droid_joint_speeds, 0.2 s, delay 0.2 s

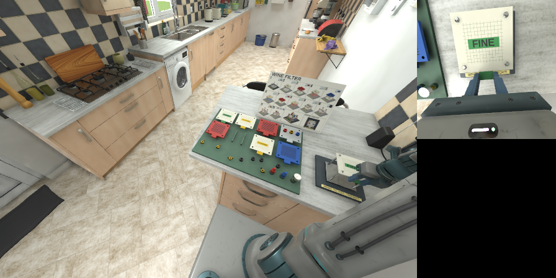R joints 32 23 -6 110 14 39 -47, 475 -279 114, 19 0 -98, -1 -100 0, 31. Torso joints 582. Base. Camera -6 182 669, 59 27 -76, 42 -91 0

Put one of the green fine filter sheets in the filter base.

[0.05, 0.18, 0.07, 0.10, 0.08, -0.28, -0.10, 0.86, 0.000, 0.000, 0.000, 0.00]
